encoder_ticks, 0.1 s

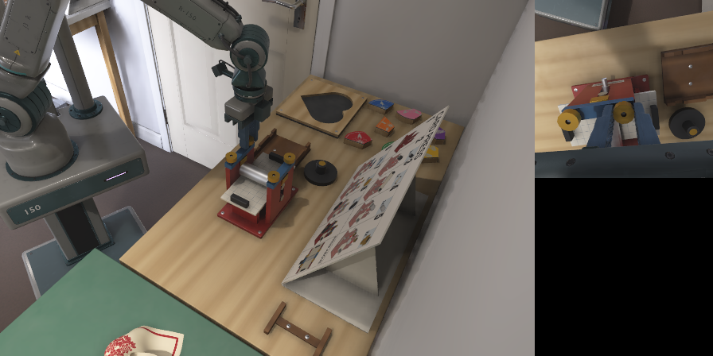R joints -54 26 -2 98 1 56 32, 374 401 158, -1 -1 -100, -33 94 0, 24. Torso joints 471. Base. Camera 963 11 753, -56 42 -71, 58 82 3
1439,2342,2023,3167,2061,2689,2407,24,471,0,0,2048

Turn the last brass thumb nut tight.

1386,2343,1957,3166,2090,2692,2697,0,471,0,0,2048
